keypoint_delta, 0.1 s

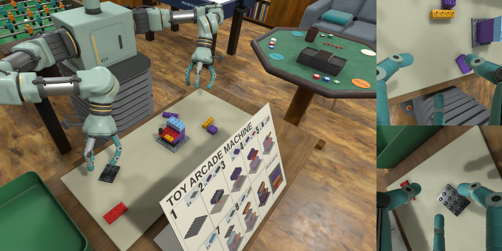R -249 572 424, -9 86 -50, 16 51 84, 63, tips 0 -40 147, 34 20 147, -35 20 147. L 67 539 817, -11 86 -51, -18 -52 -84, 87, tips 0 52 147, 45 -26 147, -44 -26 147. Base. Camera 656, 3 69 72, 100 -5 0

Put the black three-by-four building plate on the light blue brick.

R509515498496498497499503504t500500500i500500500m500500500 L500500500499498496500502504t500500500i499500500m500500500 B500500500
